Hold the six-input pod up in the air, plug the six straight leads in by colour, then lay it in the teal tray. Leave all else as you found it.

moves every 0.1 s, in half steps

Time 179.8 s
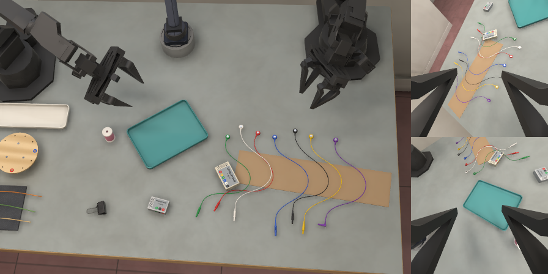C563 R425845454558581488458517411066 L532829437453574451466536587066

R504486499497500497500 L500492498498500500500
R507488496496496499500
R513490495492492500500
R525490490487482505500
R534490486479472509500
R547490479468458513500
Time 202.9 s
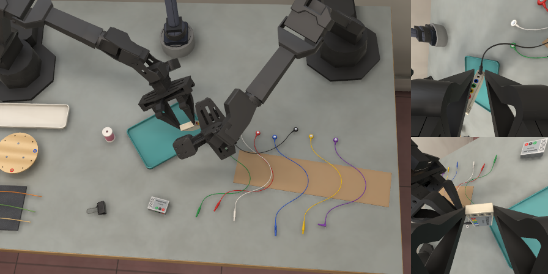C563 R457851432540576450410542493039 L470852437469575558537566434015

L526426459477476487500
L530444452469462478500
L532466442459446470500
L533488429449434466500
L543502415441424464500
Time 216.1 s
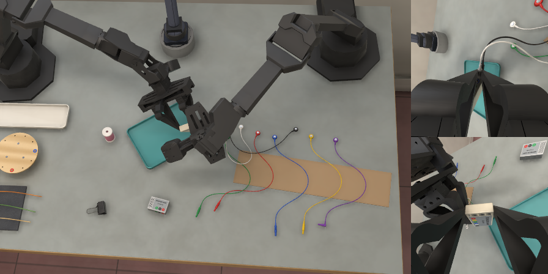C563 R457851431540576449410542492039 L467855438482574565536566435004

R502474500 L504454499489502506500
hold
hold
hold
R500474502 L502456500492500508512
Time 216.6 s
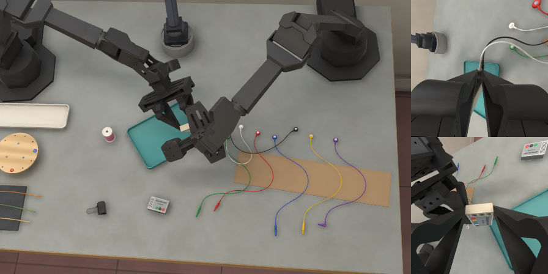C563 R457851431541576449410543492039 L468855438483575564536566434004

R502472502 L502458498493500506500
L497470495495498505500
L492480493497498505500
L492470483
L498456474
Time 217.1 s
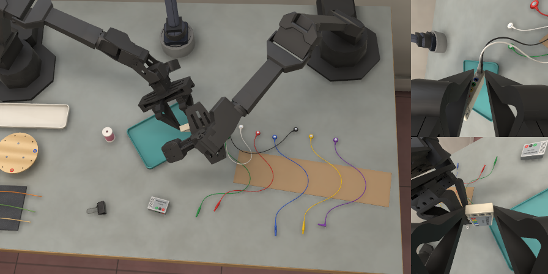C563 R457851431540576449410543492039 L468854437483575564537565434016

L505444460494494499500
L515438448489484494500
L525438437475468489500
L533444427464452485500
L544458410451434482500
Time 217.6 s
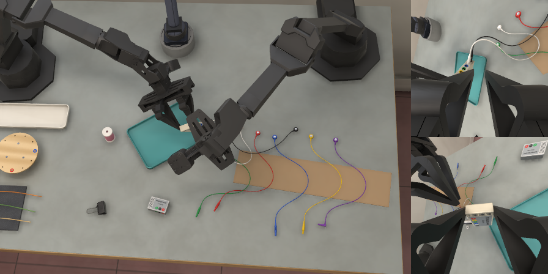C563 R457851431540576449410543492039 L471849427480582553554554436016

L557466395440420478500
L578484380431410476500
L597496372427408477500
L613498371424412480500
L621496373425420484500
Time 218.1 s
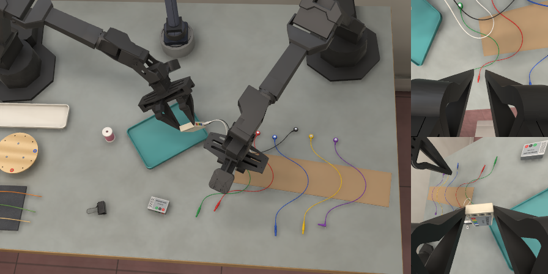C563 R457851431540576449410543492039 L487855404482598502592518466016

L623496381426430488500
L621498389429440493500
L606498407434454498500
L589504423443466500500
L566530438457478501500
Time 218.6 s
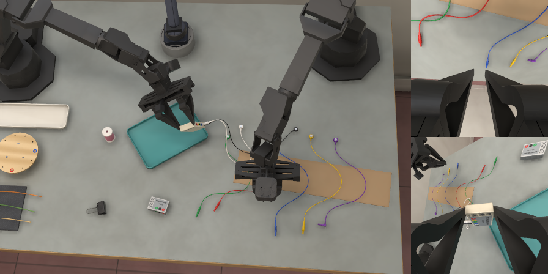C563 R457851431540576449410543492039 L508863385495592460600504498016

L546554451471486500500
L525548458480494502500
L511538465488496501500
L502514473490500502500
hold
